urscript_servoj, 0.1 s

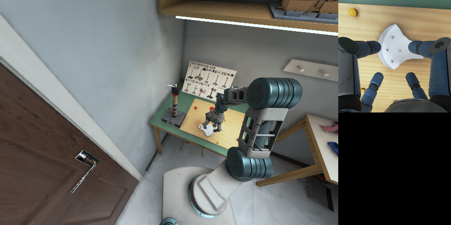R joints 57 -56 21 123 0 34 -23, 479 -147 74, 2 0 -100, 93 37 2, 74, tips 0 -46 157, 46 0 158, 0 47 157, -47 0 157. Torso joints 585. Base. Camera 17 163 772, 64 0 -77, 0 -100 0
servoj([1.0016, -0.9752, 0.3684, 2.1533, -0.0049, 0.5967, -0.4006])
rq_move(138)
set_thumb([0.000, -0.046, 0.157])
set_index([0.046, 0.000, 0.158])
set_middle([0.000, 0.047, 0.157])
set_ring([-0.047, 0.000, 0.157])
set_torso([0.585])
set_base([0.000, 0.000, 0.0000])

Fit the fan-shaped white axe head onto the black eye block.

servoj([0.9994, -0.9667, 0.3788, 2.1466, -0.0004, 0.6120, -0.4009])
set_thumb([0.000, -0.047, 0.157])
set_index([0.047, 0.000, 0.158])
set_middle([0.000, 0.046, 0.158])
set_ring([-0.046, 0.000, 0.158])
set_base([0.000, 0.000, -0.0002])
